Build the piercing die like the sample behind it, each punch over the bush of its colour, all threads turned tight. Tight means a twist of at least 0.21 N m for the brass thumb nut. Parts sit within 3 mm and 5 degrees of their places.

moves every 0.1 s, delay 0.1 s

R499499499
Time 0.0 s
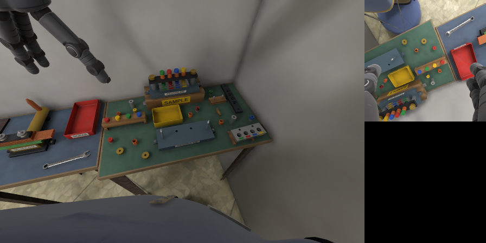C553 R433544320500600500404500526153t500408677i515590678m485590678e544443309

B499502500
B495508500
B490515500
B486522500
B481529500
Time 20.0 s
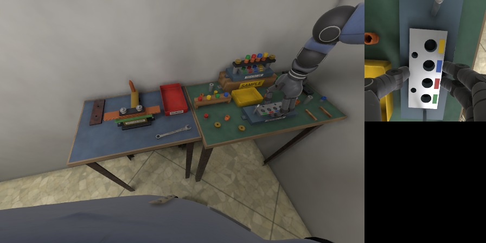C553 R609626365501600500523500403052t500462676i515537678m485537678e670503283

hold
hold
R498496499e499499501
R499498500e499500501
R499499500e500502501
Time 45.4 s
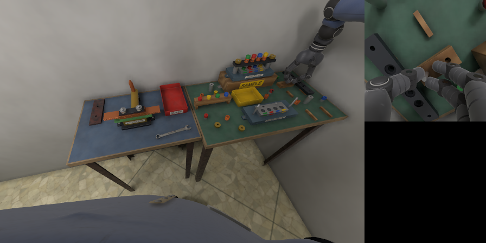C554 R661627419501600500411501545006t500488676i515522678m485510673e652512312

Rt500518494
Rt500519492
Rt500519490
hold
hold
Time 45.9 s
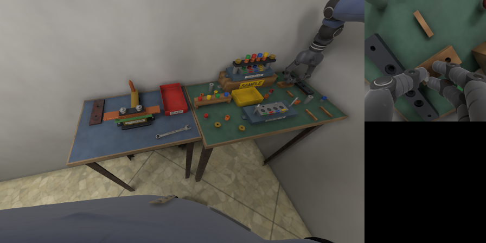C554 R661626419501600500411501545003t500492676i515522678m485513674e652512312

R498492499
R498484499501500501500
R498473499
R497466497500501500500e494485500
R485470487
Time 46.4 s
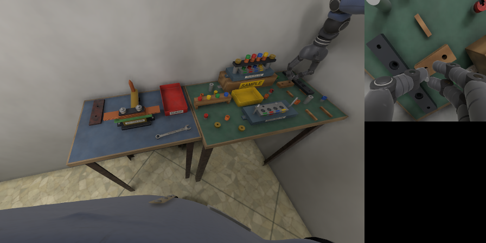C554 R660619419500600501411500545003t500493675i515522678m485514674e652509310

R471479475500502500500
R466486469500504500500
R464490468499505501500
R463492468499505501500e511494482
R462493468499505501500
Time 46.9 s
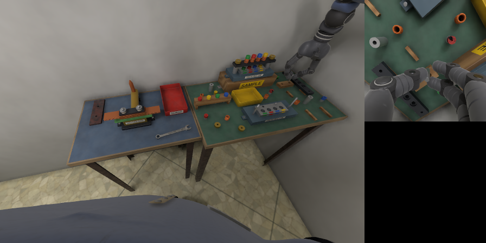C553 R645610405501600501414500550003t500493675i515522678m485514674e659501299

R462493468499505501500
R463495467499506501500
R462496467499506501500e508499487
R462496468500506501500e502490489
R462497468499505501500e499485490
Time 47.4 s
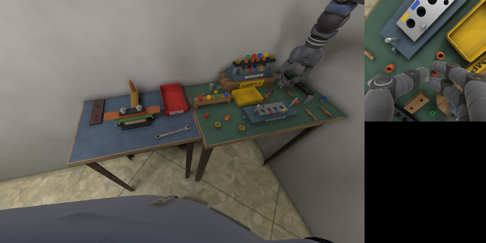C553 R625607388501600501419500559003t500493675i515522678m485514674e664498289

R462499467499505501500e501491492
R462502467499505501500e503499494
R464504468499505501500e504503496
R467507472499504501500e503506500
R473511477e503508502
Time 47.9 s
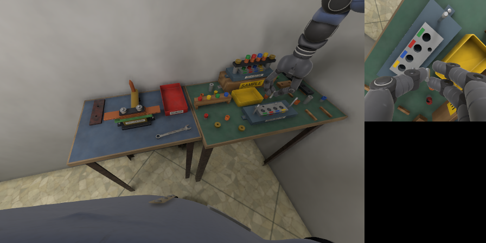C553 R605608371501600501425500566003t500493675i515522678m485514674e665493284

R483513485499501500500e502509504
R492511493500501500500e502508503
R496506498500501501500
R498501499
hold
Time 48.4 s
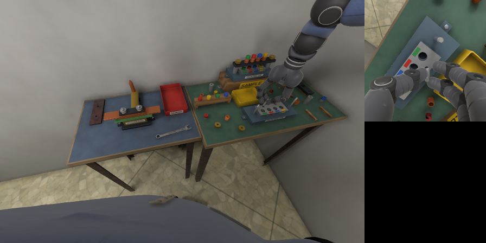C553 R599614365501600501427500568003t500493675i515522678m485514674e666496285

hold
R498499499501500497500
R498500499501500494500
R497501499501500494500
R498502499501500495500
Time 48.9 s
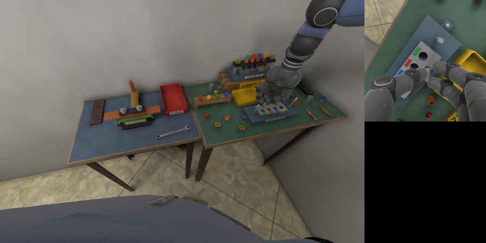C553 R599614365506600502427503568003t500493675i515522678m485514674e664495287

R499502498
R499503499500501499500
R499503499500507500500
R498502500500514500500
R497501501500518500500e498503505
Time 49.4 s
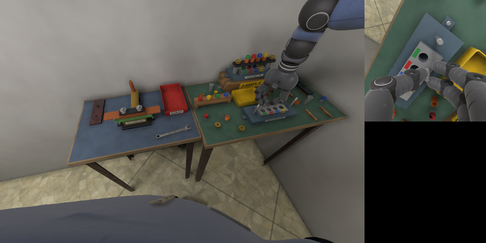C553 R599617365509600502432505573003t500493675i515522678m485514674e662495290

R497501501500519500500
R497501500501518500500
R497502500501516500500
R498501500500510500500
hold
